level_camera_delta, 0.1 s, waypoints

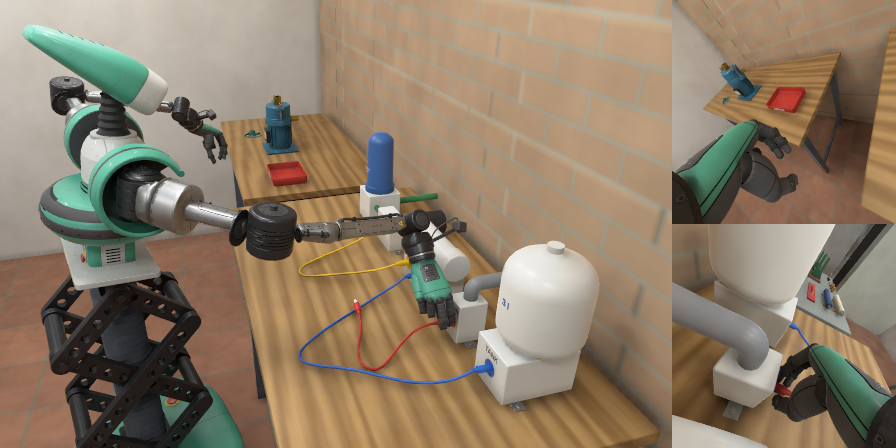R 230 737 988, 18 98 2, 16 -1 -99, 16, tips 13 29 125, 24 59 126, 5 61 125, -10 43 56, -22 42 51. L -416 643 1791, 13 99 -6, -42 0 -91, 30, tips 15 -24 124, 24 -69 125, 6 -69 125, -10 -40 66, -21 -39 60. Base. Camera 793, 0 45 89, 100 1 0

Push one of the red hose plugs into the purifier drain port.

R489503497501513487511t501498500i500508499m501506500r500498504l500500503 L500500500500500500501t500500500i500498500m500499500r500500499l500500500 B500501500
